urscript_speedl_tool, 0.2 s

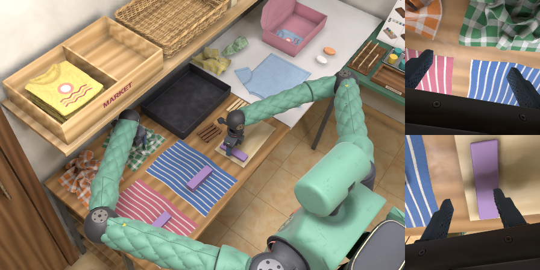R 195 1599 1144, 0 100 0, 51 0 86, 60. L -248 1542 1085, 0 100 0, 68 0 73, 110. Base. Camera 2474, 3 80 61, 100 -4 0

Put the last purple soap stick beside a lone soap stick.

speedl(in_tool([-0.021, 0.096, 0.083, 0.02, 0.00, 0.31]), a=5) # right
rq_move(115) # right
speedl(in_tool([0.000, 0.000, 0.000, 0.00, 0.00, 0.00]), a=5) # left
rq_move(0) # left
set_base([0.000, 0.000, 0.00])
